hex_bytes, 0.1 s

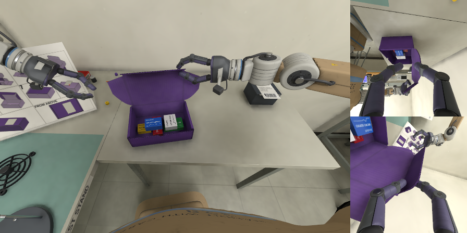R 22 231 387, -94 18 28, -23 -96 -16, 13, tips 0 -13 144, 0 17 146. L -293 281 343, 70 71 11, -15 0 99, 23, tips 0 20 146, 0 -20 146. Base. Head -9 50. Camera 1272, 0 77 63, 100 0 0

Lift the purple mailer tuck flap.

7DE8237F47EF8138F2BED8007E4806800800800800800800800800800CF7800800800800800800800800800800800
